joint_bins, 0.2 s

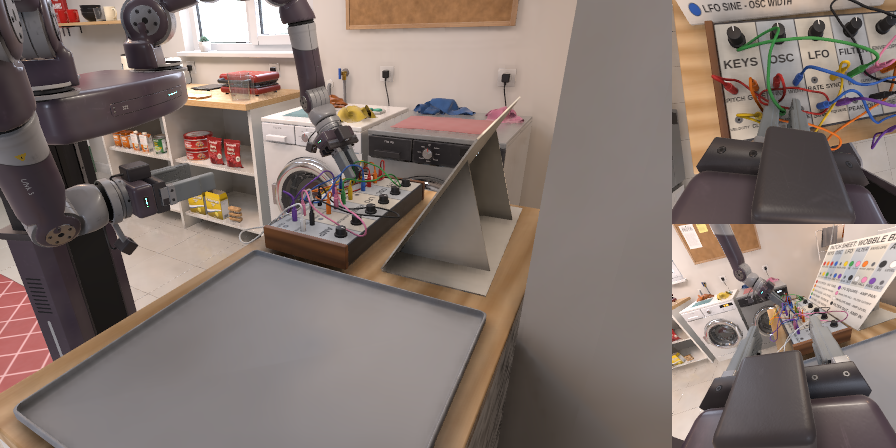R joints 55 65 38 108 -108 -80 -28, 294 -158 1053, 57 82 1, 82 -57 -1, 70. L joints 20 59 23 90 -69 -37 11, 520 224 938, 50 -42 -76, -65 -76 -1, 18. Torso joints 881. Base. Camera 655 -825 1286, -16 89 -42, 99 16 -3

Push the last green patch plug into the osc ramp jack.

129 128 128 128 128 128 128 189 135 105 132 150 126 130 126 48 128 128 128 128
